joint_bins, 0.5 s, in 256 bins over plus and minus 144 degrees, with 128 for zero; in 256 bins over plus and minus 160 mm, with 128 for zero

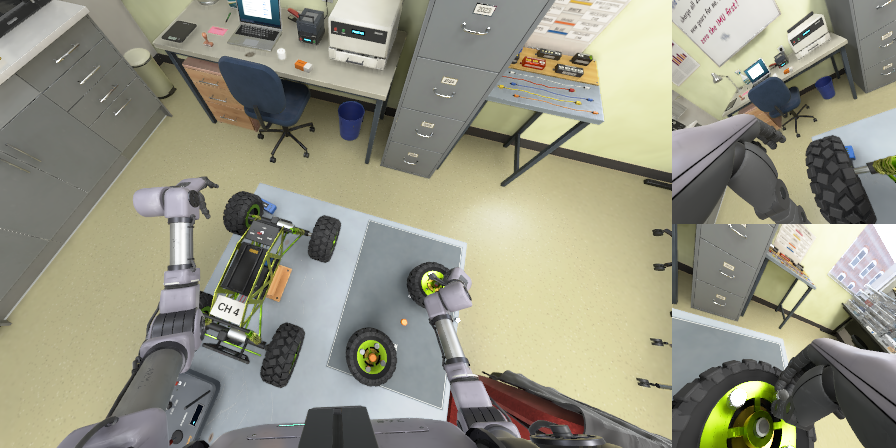R joints -18 14 82 -25 -46 74, 319 -442 860, 0 1 -100, 61 -79 -1, 10, tips 15 34 124, 22 59 125, 5 59 125, -12 43 56, -28 40 51. L joints 21 22 82 23 -67 -3, 592 424 1073, 0 0 -100, -100 0 0, 96, tips 15 12 123, 26 -105 124, 5 -106 125, -16 -106 122, -40 -102 103. Torso joints 686. Base. Camera 216 -2 1773, 36 -1 -93, -4 -100 0

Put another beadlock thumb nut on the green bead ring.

143 124 116 131 96 166 0 129 128 127 129 129 128 128 129 128 128 128 128 128 128 128 128 128 128 128 128 128 255 128 128 128 128 128 128 128 128 128 128 128 128 128 128 128 128 128 128 128
